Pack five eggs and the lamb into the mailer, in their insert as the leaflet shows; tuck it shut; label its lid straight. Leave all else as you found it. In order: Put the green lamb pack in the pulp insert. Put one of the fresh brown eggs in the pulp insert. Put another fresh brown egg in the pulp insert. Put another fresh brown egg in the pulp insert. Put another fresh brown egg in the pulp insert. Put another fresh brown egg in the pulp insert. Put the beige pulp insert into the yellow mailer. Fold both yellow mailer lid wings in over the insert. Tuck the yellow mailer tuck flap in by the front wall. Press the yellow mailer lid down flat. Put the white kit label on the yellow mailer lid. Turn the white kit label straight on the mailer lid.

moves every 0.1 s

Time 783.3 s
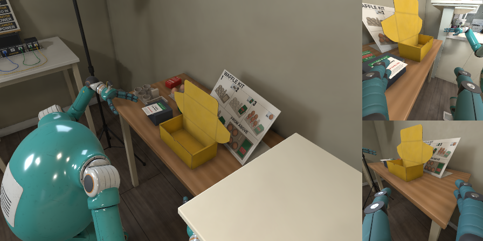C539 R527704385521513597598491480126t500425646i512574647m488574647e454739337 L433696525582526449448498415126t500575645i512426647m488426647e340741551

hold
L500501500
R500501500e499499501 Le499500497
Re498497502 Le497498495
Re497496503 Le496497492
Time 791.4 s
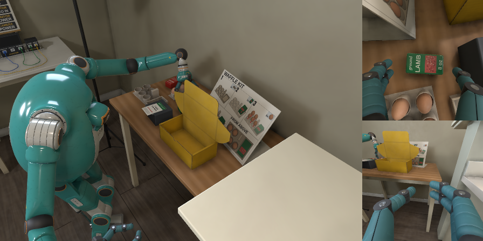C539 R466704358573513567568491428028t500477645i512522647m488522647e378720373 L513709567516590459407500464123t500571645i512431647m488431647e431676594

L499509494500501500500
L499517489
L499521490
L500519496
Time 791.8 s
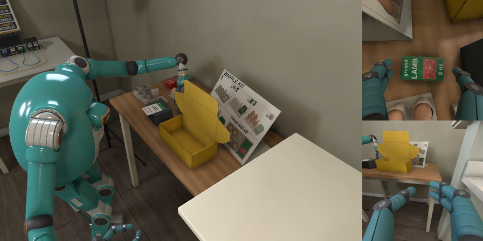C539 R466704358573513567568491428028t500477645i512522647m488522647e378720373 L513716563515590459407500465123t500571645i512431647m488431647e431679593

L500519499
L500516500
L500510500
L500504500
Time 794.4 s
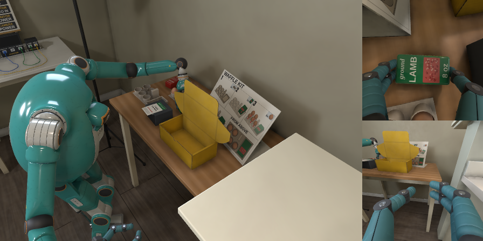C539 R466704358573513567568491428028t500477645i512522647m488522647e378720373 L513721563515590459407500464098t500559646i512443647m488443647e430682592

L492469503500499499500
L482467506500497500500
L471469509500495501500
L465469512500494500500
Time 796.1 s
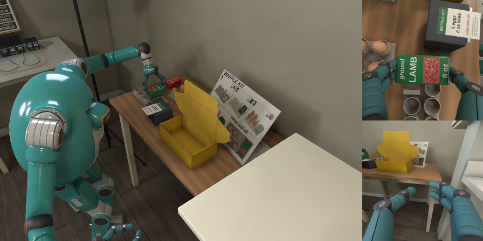C539 R466704358573513567568491428028t500477645i512522647m488522647e378720373 L467704579526590465419500441098t500559646i512443647m488443647e384680617

hold
L500508498
L500517496
L500519496
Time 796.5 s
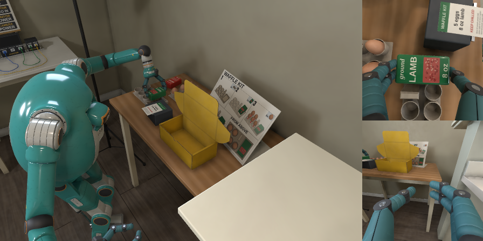C539 R466704358573513567568491428028t500477645i512522647m488522647e378720373 L467709578526590465419500441098t500559646i512443647m488443647e383682616

L500515498e498511496
L500513499
L500513500
L500513500
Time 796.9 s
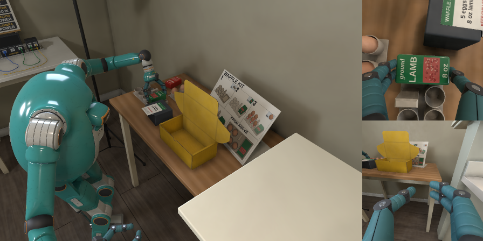C539 R466704358573513567568491428028t500477645i512522647m488522647e378720373 L467716577526590465419500441098t500559646i512443647m488443647e382686615

L500513500
L500512500
L500511500
L500507500
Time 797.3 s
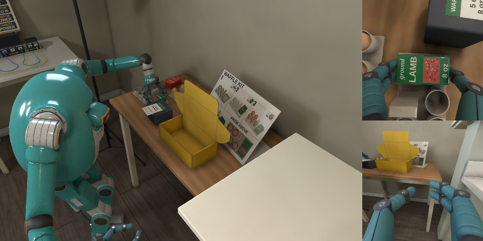C539 R466704358573513567568491428028t500477645i512522647m488522647e378720373 L467721577526590465419500441098t500559646i512443647m488443647e381688614

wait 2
Lt500484501i500514501m500514501
Lt500495501i500505501m500505501
Lt500501500i500499500m500499500
Lt500502500i500498500m500498500
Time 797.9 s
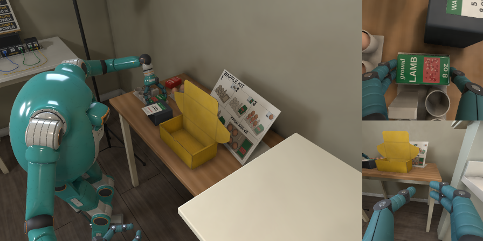C539 R466704358573513567568491428028t500477645i512522647m488522647e378720373 L467721577526590465419500441101t500561646i512442647m488442647e381688614

L500500500t500503500i500497500m500496500
Lt500503500i500496500m500495500
Lt500505500i500495500m500493500
Lt500503500
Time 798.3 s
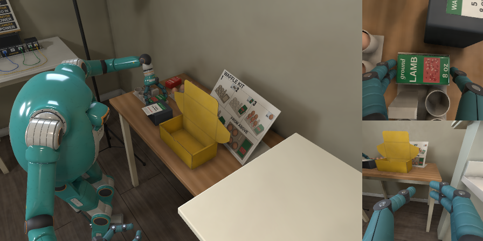C539 R466704358573513567568491428028t500477645i512522647m488522647e378720373 L467721577526590465419500441111t500565646i512438647m488436647e381688614

Lm500498500
hold
L500499500i500499500
L500492500
L500485500
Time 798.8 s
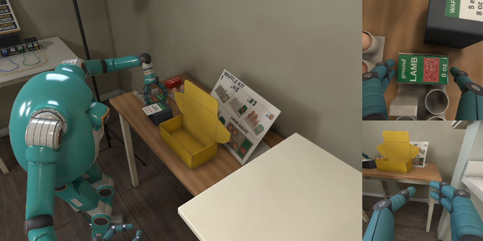C539 R466704358573513567568491428028t500477645i512522647m488522647e378720373 L467719578526590465419500441113t500566646i512436647m488435647e381687614

L500480500
L500480500
L500487500
L500496500
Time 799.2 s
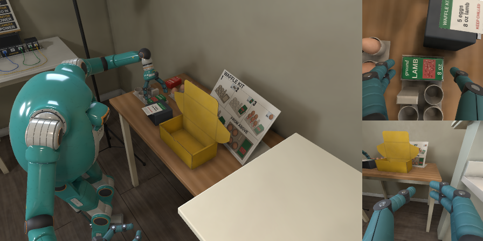C539 R466704358573513567568491428028t500477645i512522647m488522647e378720373 L467712577526590465419500441113t500566646i512436647m488435647e383684616

hold
hold
L504496493499496498500t500496500i500503500m500503500
L509492486498492496500t500488500i500511500m500511500
L513489479496489494500m500511500
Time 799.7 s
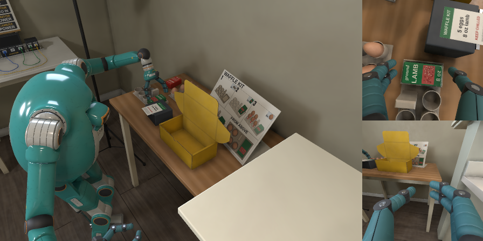C539 R466704358573513567568491428028t500477645i512522647m488522647e378720373 L469710574532588465424502435101t500559646i512442647m488441647e383685615

L515487474495487493500t500491500i500511500m500511500e509512494
L516485472495486493500t500495500i500511500m500511500e512512493
L517485472495485493500t500496500i500511500m500511500e514510492
L517484472495485492500t500495500i500511500m500511500e516509491
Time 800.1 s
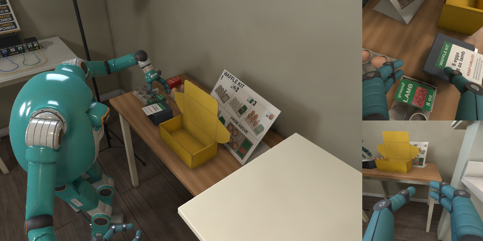C539 R466704358573513567568491428028t500477645i512522647m488522647e378720373 L477703562548581467440503420081t500552646i512454647m488454647e388689612

L517486472495485492500t500493500i500511500m500511500e519510490
L517486472495485493500t500492500i500512500m500512500e522510488
L517484472495485493500t500491500i500505500m500505500e525510486
L516485473495485493500t500491500i500505500m500505500
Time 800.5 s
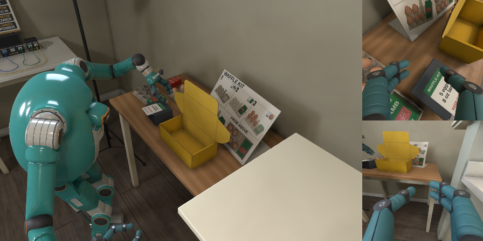C539 R466704358573513567568491428028t500477645i512522647m488522647e378720373 L484697550563573474460502408061t500543646i512465647m488465647e398693607

L515487474496486493500t500491500i500503500m500504500
L513488478497489494500t500499499i500503499m500503499
L509491484497492496500t500493498i500509498m500509498
L505496492498495498500t500498500i500501500m500501500
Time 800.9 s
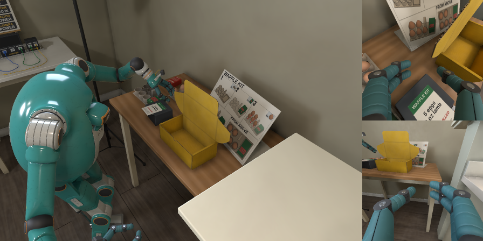C539 R466704358573513567568491428028t500477645i512522647m488522647e378720373 L490692541571567481474500403049t500536645i512470646m488470646e408696601

Lt500491499i500505499m500505499
L500500500t500498501i500497501m500497501
hold
B500500501
B500499510
